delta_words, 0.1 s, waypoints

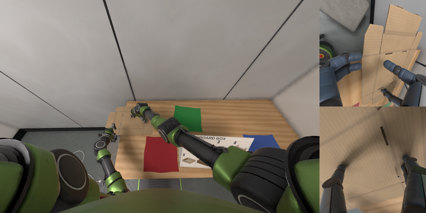R -199 891 467, 0 100 0, 94 0 -34, 126, tips 0 -74 146, 12 74 147, -12 75 147. L -370 860 325, 0 89 46, -1 -46 89, 44, tips 0 31 129, 12 -30 131, -12 -30 130. Base. Camera 907, 0 83 56, 100 0 0

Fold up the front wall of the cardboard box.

R right 1 down 7 near 4 tipaway 0t500497499i500496501m500496502 L left 1 down 15 away 1 tipaway 0 close 1t500501501i500501499m500500500 B501500500
